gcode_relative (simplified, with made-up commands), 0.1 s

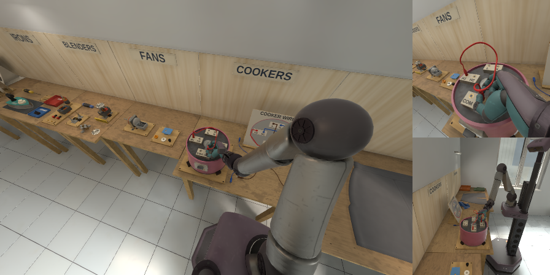R 364 365 180, -18 75 -64, 96 28 6, 0, tips 23 38 105, 19 57 108, 7 45 62, -10 43 56, -22 42 51. Base. Camera 9 188 796, 56 28 -78, 45 -89 0

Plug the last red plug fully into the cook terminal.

G91 G1 X-0.9 Y-0.4 Z-1.0
